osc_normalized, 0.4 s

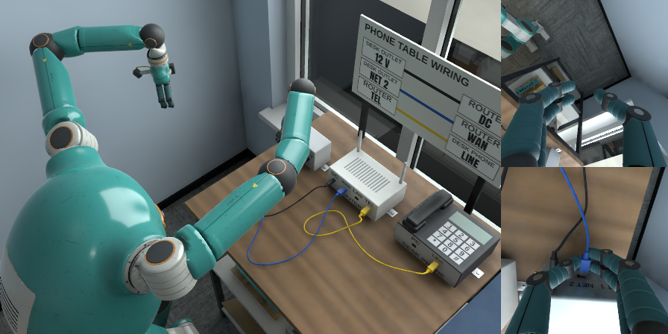R 624 -14 54, -13 5 -99, -19 98 8, 7, tips 0 -12 145, 12 12 147, -12 12 147. L 438 364 134, 0 -1 -100, 56 83 -1, 28, tips 0 23 146, 12 -22 147, -12 -22 146. Base. Camera -48 -783 1175, 37 54 -76, 78 -62 -7

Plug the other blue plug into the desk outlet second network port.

[0.018, -0.001, 0.000, 0.000, 0.000, 0.000, 1.00, 0.000, 0.000, 0.000, 0.000, 0.000, 0.000, 0.000, 0.000, 0.000, 0.000, 0.000, 0.000, 0.000, 0.000, 0.000, 0.56, 0.000, 0.000, 0.000, 0.000, 0.000, 0.000, 0.000, 0.000, 0.000, 0.000, 0.000, 0.000]
